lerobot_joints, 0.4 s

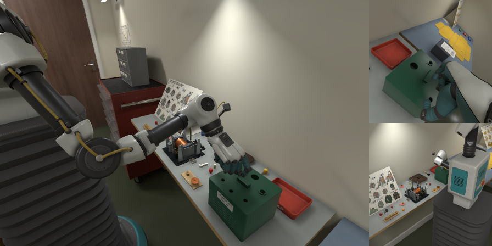R joints 13 30 87 -8 -95 84, 426 -526 949, 5 -1 -100, 1 -100 1, 31, tips 16 15 108, 16 79 109, 6 43 73, -10 39 63, -21 39 58. Torso joints 455. Base. Camera 46 -756 1333, 58 68 -44, 76 -65 -3
{"j1.pos": 13.3, "j2.pos": 29.8, "j3.pos": 87.3, "j4.pos": -8.1, "j5.pos": -95.1, "j6.pos": 83.6, "grip.pos": 33, "thumb_x.pos": 15.9, "thumb_y.pos": 14.6, "thumb_z.pos": 108.2, "index_x.pos": 15.6, "index_y.pos": 78.7, "index_z.pos": 109.2, "middle_x.pos": 6.1, "middle_y.pos": 43.4, "middle_z.pos": 72.8, "ring_x.pos": -10.0, "ring_y.pos": 39.4, "ring_z.pos": 63.4, "little_x.pos": -21.3, "little_y.pos": 39.0, "little_z.pos": 57.9, "t1.pos": 455.4, "forward.pos": 0.0, "left.pos": 0.0, "turn_left.pos": 0.0}

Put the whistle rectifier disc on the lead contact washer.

{"j1.pos": 4.0, "j2.pos": 20.6, "j3.pos": 101.6, "j4.pos": -14.3, "j5.pos": -92.3, "j6.pos": 70.5, "grip.pos": 24, "thumb_x.pos": 15.9, "thumb_y.pos": 21.7, "thumb_z.pos": 107.0, "index_x.pos": 16.0, "index_y.pos": 72.5, "index_z.pos": 107.1, "middle_x.pos": 6.1, "middle_y.pos": 43.7, "middle_z.pos": 72.3, "ring_x.pos": -10.0, "ring_y.pos": 40.1, "ring_z.pos": 63.9, "little_x.pos": -20.6, "little_y.pos": 39.4, "little_z.pos": 58.0, "t1.pos": 455.4, "forward.pos": 0.0, "left.pos": 0.2, "turn_left.pos": 0.0}
